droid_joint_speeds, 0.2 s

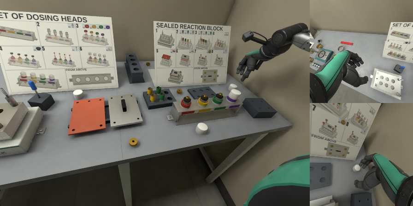R joints 39 100 -25 83 79 -62 36, 486 -659 119, -1 1 -100, 74 -67 -1, 49, tips 15 15 124, 24 79 125, 6 79 125, -10 40 66, -22 39 60. L joints 130 51 -79 59 84 -98 45, 615 381 337, -5 -36 -93, -84 -49 23, 44, tips 15 -17 124, 21 -76 125, 4 -76 125, -12 -76 122, -28 -78 110. Torso joints 163. Base. Head -26 30. Camera 182 -39 391, 64 -38 -67, -43 -90 10

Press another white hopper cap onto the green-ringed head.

[0.66, -1.29, 0.37, -0.89, -1.36, -0.64, -0.23, 0.49, 0.000, 0.000, 0.000, 0.000, 0.000, 0.000, 0.000, 0.000, 0.000, 0.000, 0.000, 0.000, 0.000, 0.000, 0.000, 0.01, 0.01, 0.00, 0.01, 0.00, -0.01, 0.00, 0.55, 0.000, 0.000, 0.000, 0.000, 0.000, 0.000, 0.000, 0.000, 0.000, 0.000, 0.000, 0.000, 0.000, 0.000, 0.000, -0.002, 0.000, 0.000, 0.00, 0.00, 0.00]
